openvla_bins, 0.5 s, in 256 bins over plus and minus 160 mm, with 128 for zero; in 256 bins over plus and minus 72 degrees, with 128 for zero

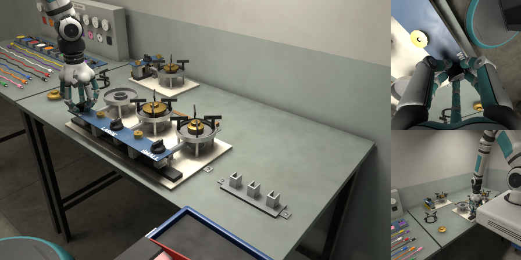R -370 -81 1119, -1 86 51, -77 -34 55, 37, tips 0 -26 147, 26 -7 147, 16 22 147, -15 22 147, -24 -8 147. Base. Camera 589, 0 -86 -51

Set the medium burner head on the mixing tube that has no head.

128 128 128 128 128 128 84 128 121 128 134 125 128 131 133 128 124 133 128 121 125 128 128 128 128
